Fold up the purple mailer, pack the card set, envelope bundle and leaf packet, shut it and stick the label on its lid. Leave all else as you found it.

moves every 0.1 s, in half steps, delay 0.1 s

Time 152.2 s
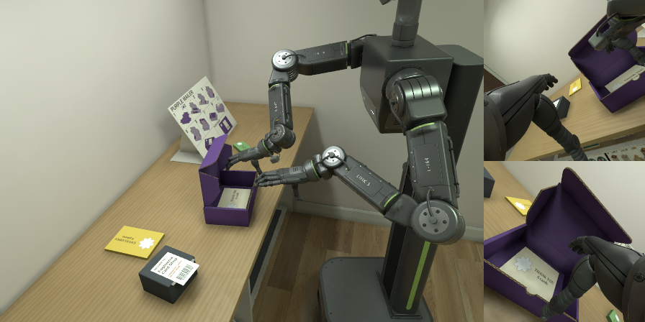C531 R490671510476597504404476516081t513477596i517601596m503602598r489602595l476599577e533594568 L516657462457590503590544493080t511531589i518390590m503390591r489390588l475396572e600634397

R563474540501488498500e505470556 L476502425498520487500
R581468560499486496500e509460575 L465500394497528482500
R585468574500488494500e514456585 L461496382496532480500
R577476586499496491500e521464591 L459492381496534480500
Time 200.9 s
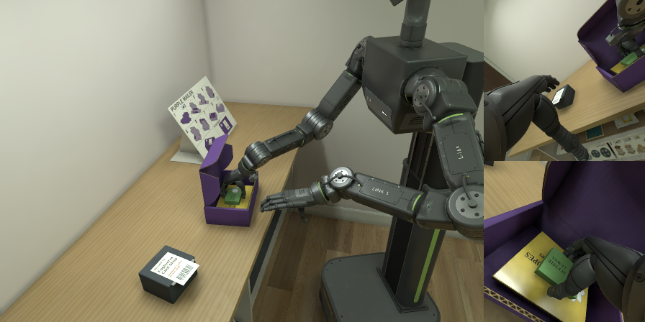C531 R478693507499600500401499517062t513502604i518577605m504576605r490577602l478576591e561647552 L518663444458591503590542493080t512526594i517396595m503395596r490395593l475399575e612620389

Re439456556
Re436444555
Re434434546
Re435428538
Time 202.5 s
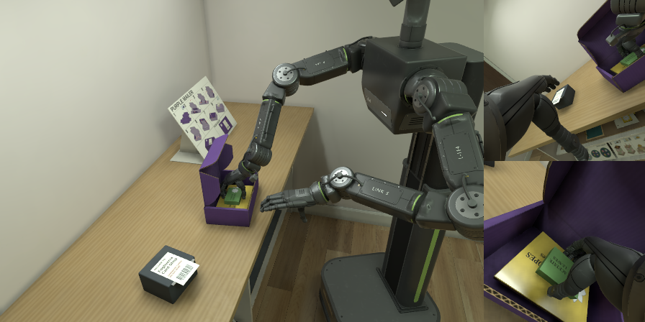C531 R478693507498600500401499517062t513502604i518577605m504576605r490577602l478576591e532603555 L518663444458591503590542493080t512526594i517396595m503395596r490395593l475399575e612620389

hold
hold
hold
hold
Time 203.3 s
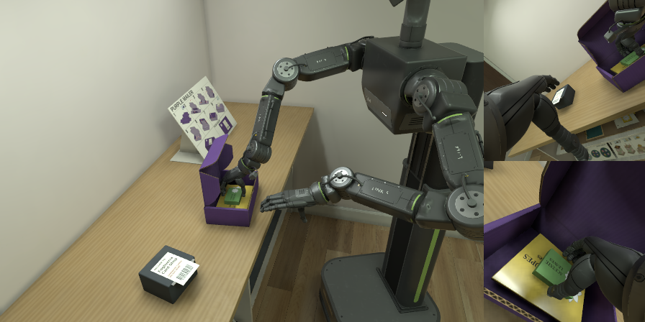C531 R478689507499600500402499517062t513502604i518577605m504576605r490577602l478576591e531597552 L518663444458591503590542493080t512526594i517396595m503395596r490395593l475399575e611620388

R527418502503500518500e495482559
R540416505504500527500e497486560
R560422509506500534500
R572434513505500535500
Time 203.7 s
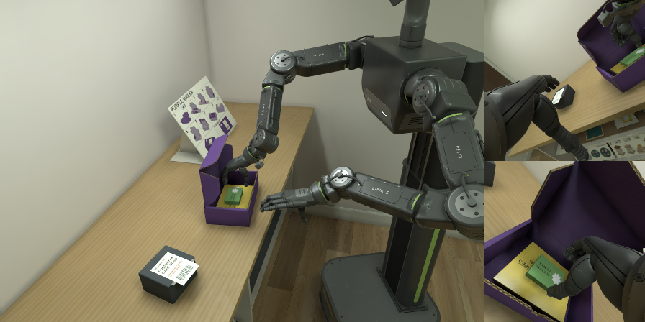C531 R482677508489599502402489517062t513502604i518577605m504576605r490577602l478576591e530593561 L518663444458591503590542493080t512526594i517396595m503395596r490395593l475399575e611620388

R559456511504500527500
R535476507
hold
hold
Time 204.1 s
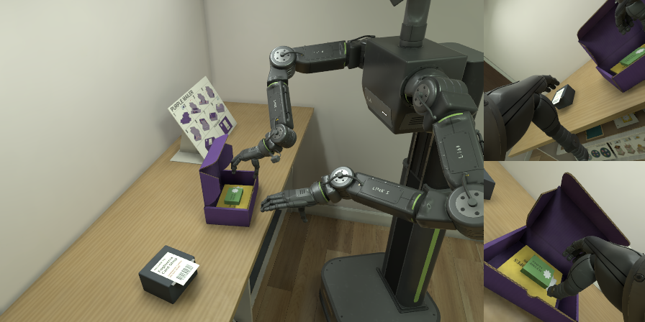C531 R490670509476597504405475517062t513502604i518577605m504576605r490577602l478576591e530591566 L518663444458591503590542493080t512526594i517396595m503395596r490395593l475399575e611620388

hold
hold
Re501508504
Re503530516
Re506548525
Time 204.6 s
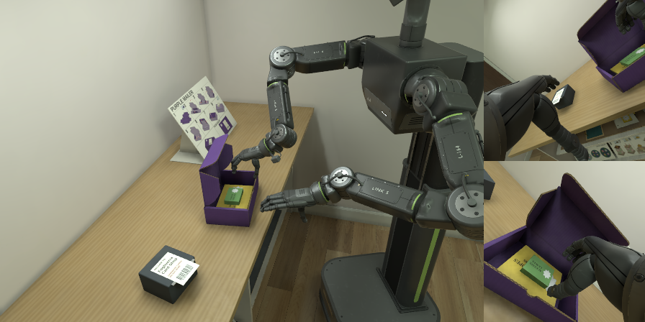C531 R490670509476597505405475517062t513502604i518577605m504576605r490577602l478576591e530591566 L518663444458591503590542493080t512526594i517396595m503395596r490395593l475399575e611620388

Re508550532
hold
hold
hold
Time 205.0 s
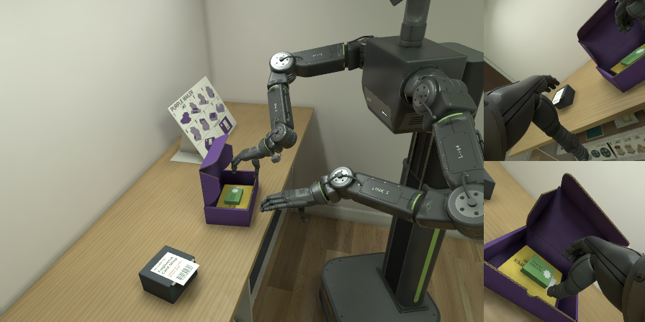C531 R490670509476597505405475517062t513502604i518577605m504576605r490577602l478576591e531597570 L518663444458591503590542493080t512526594i517396595m503395596r490395593l475399575e611620388

hold
R526506536490498505500t500501500i500499500e502486532 L486482537499506497500i500503502m500502502r500502501
R546512572480498508500r500499500e510484577 L472466573499512496500t500496503i500506504m500505504r500505504l501502503
R545520605470500503500e523490615 L459450606500516494500m500506504r500505504
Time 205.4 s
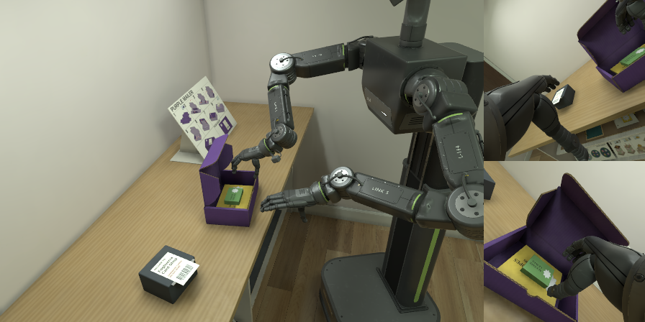C531 R491670509475597504405475517062t513502604i518577605m504576605r490577602l478576591e531598571 L518663444458591503590542493080t512526594i517396595m503395596r490395593l475399575e611620389

R528524619464502494500e537494636 L455446618498518493500t500495504i500505504m500506504r500505503l501504504
R505520618461504485500e548494636 L454444622498520493500t500491505i500505503m500506503r500506504l501504504
R489510610462504481500e553484627 L453446617498520493500t500491505i500506503m500506503r500506503l500506505
R475500595466502476500 L454444615500520494500t501492504i500507504m500506503r500505503
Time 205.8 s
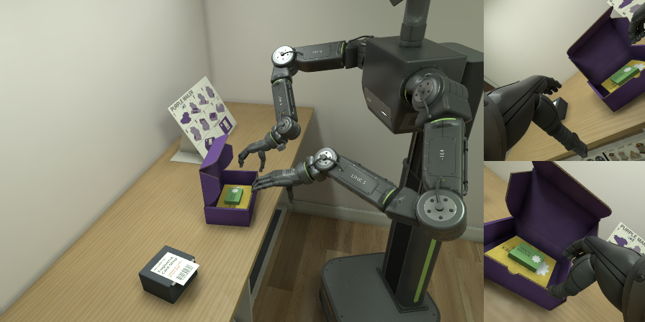C531 R496674526476596487405479521061t513502604i518576605m504576605r490576602l478576591e536596590 L511656461462592506591538484080t512520598i517403600m504403601r490402598l476403579e597628396

R468494578470500471500 L454444615500518494500t501495503m500505503r500506503l500504503
R472492554477498474500 L454444615498518493500t500500501i500502501m499500500r500504502l500505504
R478492535483498482500 L453444617497520495500t500496500i500506502m500504501
Re511498516 L454444615497520495500t499500500i500501501m500501501e397482588
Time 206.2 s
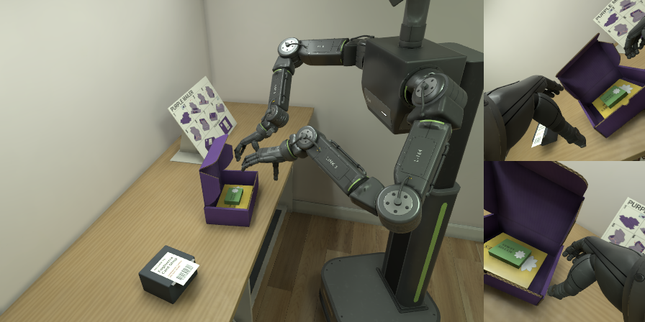C531 R492674539489595470403497524061t513502604i518576605m504576605r490576602l478576591e544592605 L503647480467594509590535475080t513512603i517410604m503409604r490409602l476409584e579631408

L455448610497518495500t500499500e407474585
L470460579499512496500
L486478544501508498500
hold
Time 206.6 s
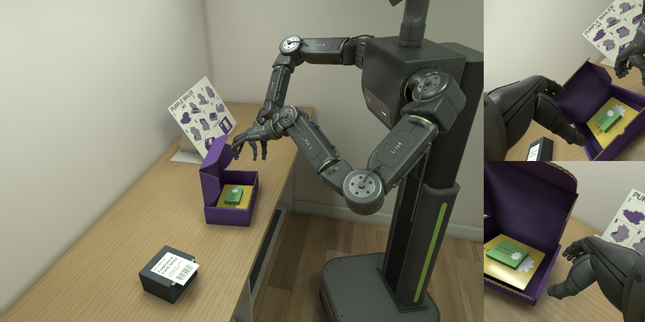C531 R491673541493594466403502523061t513502604i518576605m504576605r490576602l478576591e545592608 L496639498471595511588531465080t513511603i517411604m503410605r490410602l476412586e564628421

hold
hold
L503498499
hold
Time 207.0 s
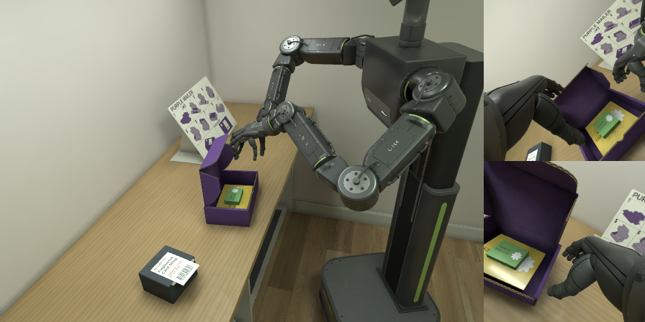C531 R491673541493594466403501524061t513502604i518576605m504576605r490576602l478576591e545592608 L495638500471595512588531464080t513510603i517411604m503410605r490410602l476412586e563627422

hold
L500498500
R503498497
hold
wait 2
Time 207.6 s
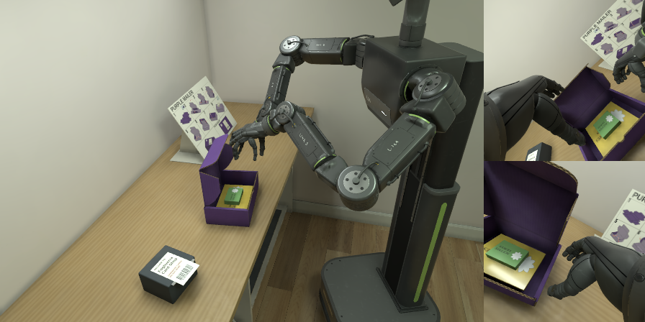C531 R491673541493594466403501524061t513502604i518576605m504576605r490576602l478576591e545592608 L495638500471595512588531464080t513510603i517411604m503410605r490410602l476412586e563627423

R499520489 L460498508
R496540480 L417498515
R495556475501500498500 L382500520
R494556479 L375508522
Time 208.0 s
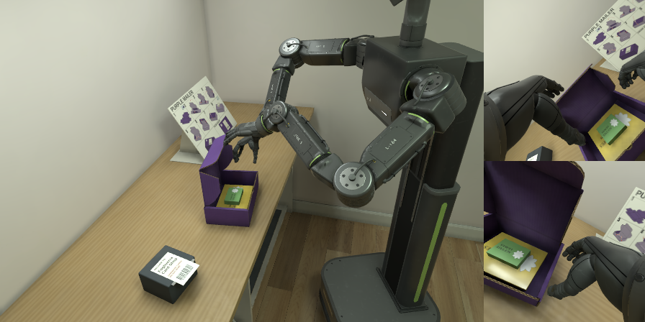C531 R490677539493594466403501523061t513502604i518576605m504576605r490576602l478576591e544594606 L488638501471595512588531464080t513510603i517411604m503410605r490410602l476412586e561627425

R499544485 L393524519501498503500
R503532491 L417542517501498504500
L443564513502498507500
L461578510
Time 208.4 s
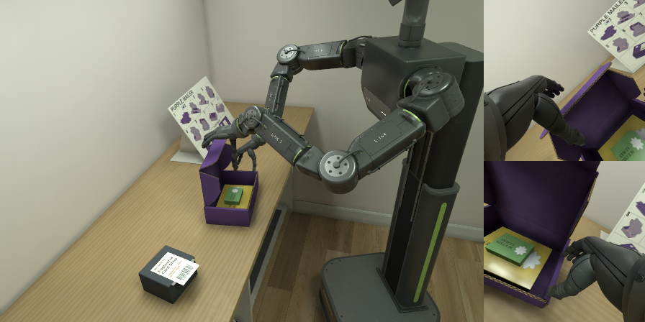C531 R489683537494594466403502524061t513503604i518576605m504576605r490576602l478576591e543599602 L471642505471595512588531464080t513510603i517411604m503410605r490410602l476412586e554623435

L485576506
R501514496i500498501 L511562504500500500500
L547538499497500495500e521522482
L573520495495500490500e523518468
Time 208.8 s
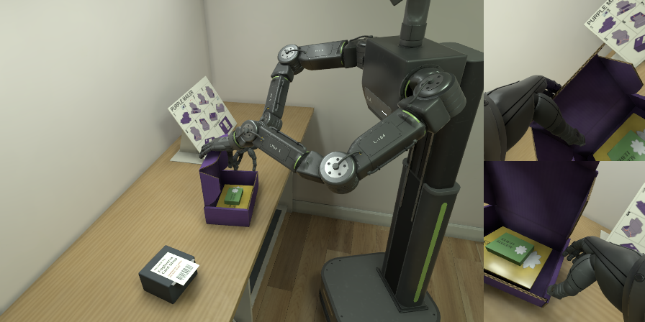C531 R489683537494594466403502524061t513503604i518576605m504576605r490576602l478576591e543599602 L468653506470594512588533465080t513510603i517410604m503410605r490410602l476412586e555627440

Rt498500501 L589514493493500483500e523514463
L593518493492500479500t500500501i501500500m500501500r500501500e521514467
Ri500498500 L593528493490500473500t500496501i501504501m500502500r500505500l500504502
Rt499501500i500501500 L589536491490500472500t500494501i501505502m500503500
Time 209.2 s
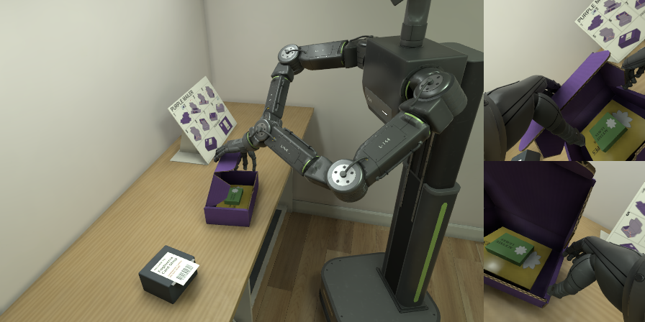C531 R489683537494594466403502524061t513503605i518576606m504576605r490576602l477576591e543599602 L482656505477597509590525464080t513511603i517408603m503410605r490411602l476412586e559630434

Rt499507500i500498500m500498500 L576540492490502473500t500496501i501505502l500502501
Rt500515499i500494500m500496499 L559540492490502478500t500496501i501500500m501500500l500498499
Rt500520498i500491500m500495499 L535530495t500491502i501502501m500502501l500500501
Rt500516499i500491500m500497500 L515520499t500490502
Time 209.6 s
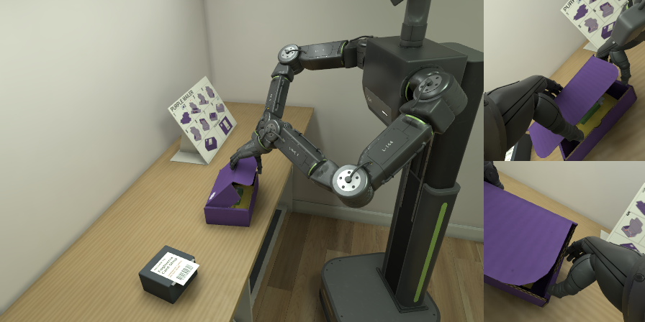C531 R490683537494594466403503523059t513504605i518577605m504573605r490576602l477577591e543599602 L494662504490599504592511463080t513504604i517410603m503411605r490415602l476414587e562633431

Rt500510500i500493500m500500501 L500510500501500498500m500503500
Rt500505500i500495500m500502500 L493504502502500501500t500496500i500503501r500501500
Rt500501500i500497500m500502500 L489504503503500505500
Rt499499501i500499501m500502500 L489504503502500507500m501501500
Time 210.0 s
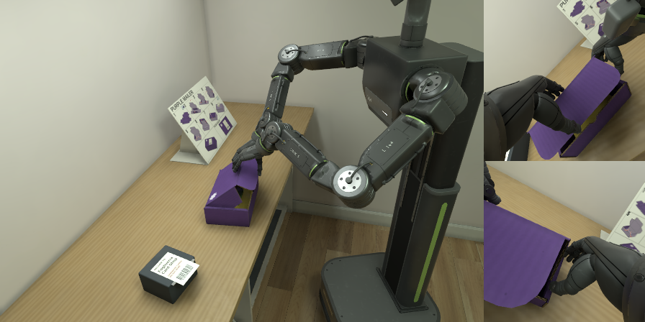C531 R490683537494594466403503523051t514509604i518574605m504573605r490576602l477577591e542599602 L495664504491600504592509463070t513495606i517412605m503413605r490415602l477417589e562633431

Rt499498500 L489508503504500512500t500498499i500503501m500503500r500503500l499500500
Rt499497500m500501500 L489510503507500517500i500504501m500503500l500501500
Rt499496500i500501500 L487512502508500521500t500496499m500503500r500503500
Rm500501500 L485514501510500522500t500495500i500505501m500504500r500503500l500501501
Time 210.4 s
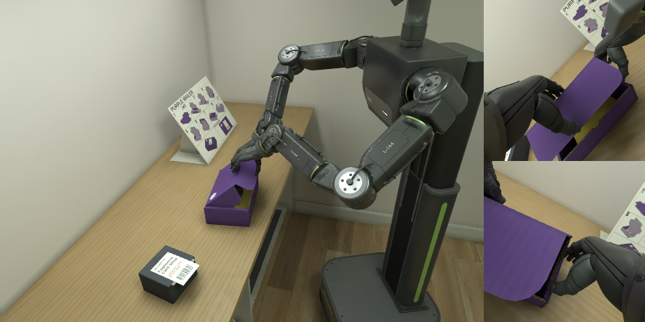C531 R489683537493594466403502524052t513509604i518573606m504574605r490576602l477577591e543599602 L493665505484599506591517463066t513494605i517415605m503416605r490418602l477420590e563635432

L483516501509500524500t500494500i500505501m500505500r500504500l499501500
Rt499496501 L483518501511500525500t500494500i501505501r500504500l499502501
L480518502511500525500t500494499i501505500m500503500r500504500
L478520503509500524500t500494500m500503500
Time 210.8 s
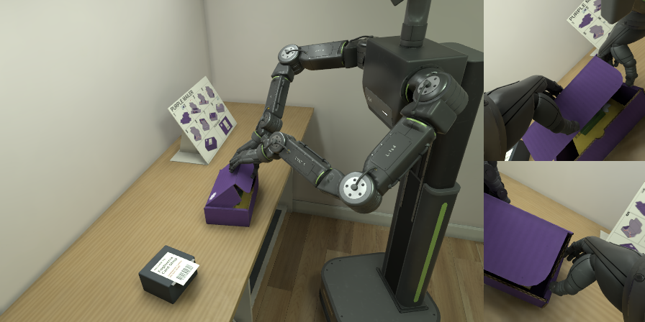C531 R489683537494594466403502524053t513509604i518574605m504575605r490576602l477577591e543599602 L490667505472595511588530464059t512492605i517419606m503420605r490422602l476422591e567638431

Rt499495500 L478518503508500520500t501494500i500504500m500503500r500502500l500502501
L482516503505500516500t501493500i500504500m500503500r500503500l500503501
L489512501505500510500i500504500m500503500
Lt502494499i500504500r499503500l500502500
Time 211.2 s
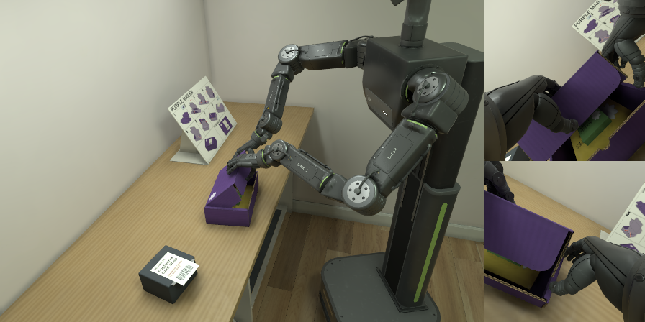C531 R489683537494594466403502524053t513509604i518574605m504575605r490576602l477577591e542599602 L487669506462591515585541466052t512488605i518422606m503424605r490426602l477425592e570641432

Lt502494499m500503500l500502500
Lt502494499i500504500m500503500r500503500l500502500
L498502499
Lt502494500i499504500m500503500l500501500
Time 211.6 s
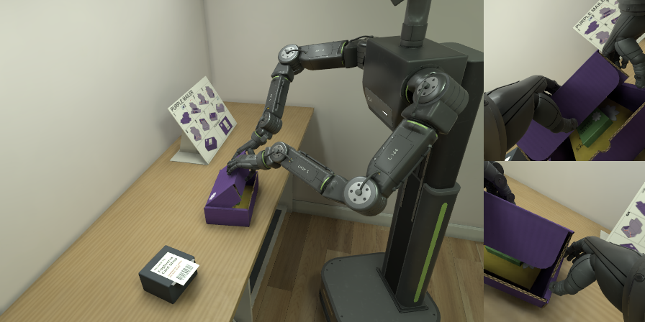C531 R489683537494594466403502524053t513509604i518574605m504575605r490576602l477577591e542599602 L486669506461590516584543466049t512487604i518424605m503425605r489429602l477428592e571642433

Li499504500l500501500
L503508499
L508516496499500502500t502493500i500504501m500503500r500502500l500501500
L514522496501500503500
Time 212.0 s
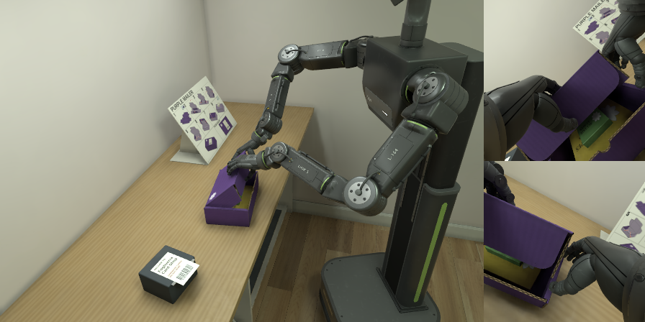C531 R489683537494594466403502524053t513509604i518573605m504575605r490576602l477577591e542599602 L486670506460590516584543466048t512486604i517424605m503426605r490429602l477429592e571642433

L516526495
L516528495
L516530495
R503510497 L516530495497500495500
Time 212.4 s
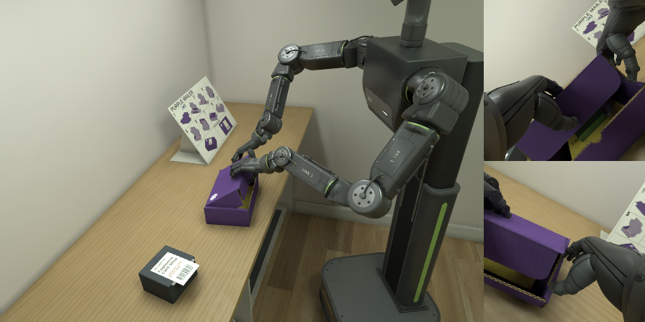C531 R489683537494594466403502524053t513509604i518574605m504575605r490576602l477577591e542599602 L489673506459590517583544466046t514485605i517425606m503427605r490430602l477429592e574644432

R503504499e499498497 L518530496496500488500t499495499i500504500m500503500e500498494
R505482510e504482512 L521532494492500480500e491490495
R506454525e513462530 L521530494490500478500t498496499e485486495
R508428540m500499500r500499500l499500500e526448549 L521530494489500475500t500498500i500501500m500501500
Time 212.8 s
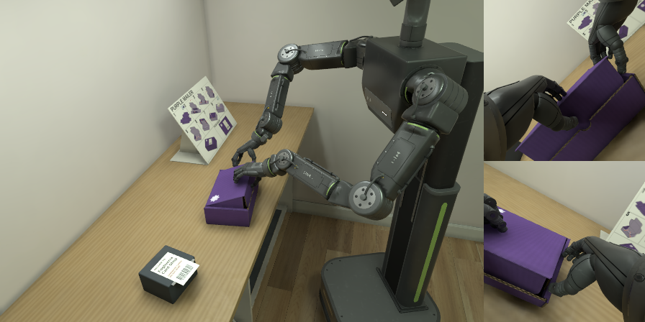C531 R489682538494594466403502523056t513506604i518574606m504575605r490576602l477577591e542598602 L492678505465592514586538465045t514484605i517426606m503427605r490431602l477429592e575645432

R511416550t500498500i500501500m500501500r499500500l499501500e531442552 L521528494490500478500t501501500i500499500m500501500r500499500
R512434542 L518528496492500479500t501503501i500498500m500499500r500498500l500499500
R507460523m500501500 L514528496493500483500t501504500i500498500l500498500
L508526496496500488500
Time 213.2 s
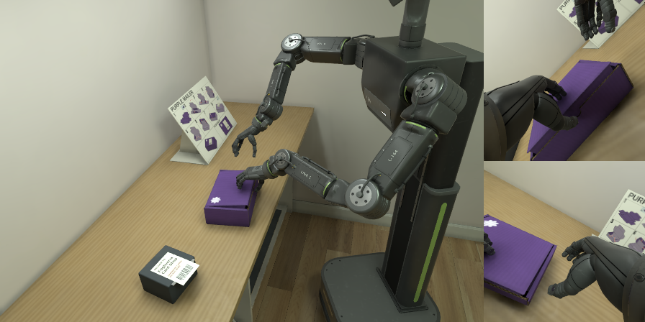C531 R491670545494594466403502524059t513504604i518575606m503576605r489576602l477577591e547590610 L495683504476597510589526464048t514485605i517424606m503424605r490430602l477429592e573643431

Rr501500500 L503524497t500501500r500499500
L503518497499500496500
R503498499 Li500501500
Li500502500m500503500
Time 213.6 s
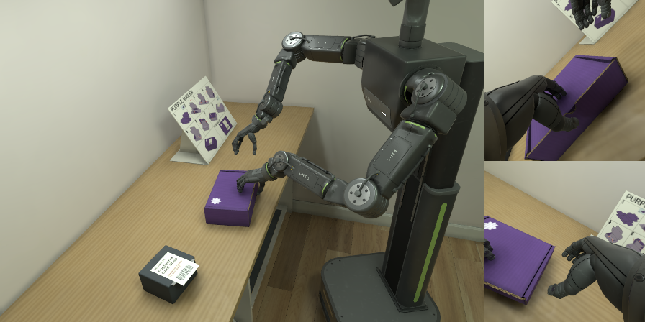C531 R491669546494594466403502524060t513503604i518575606m503576605r490576602l476578591e548589611 L495685504480598508590522463051t514486605i517424606m503423605r490429602l477427592e572643432

hold
Lm500505501
Li500503500m500506501
L503506499
Lm500506501
L503488499m500507501
L501464496i500502501
L497444484498502499500
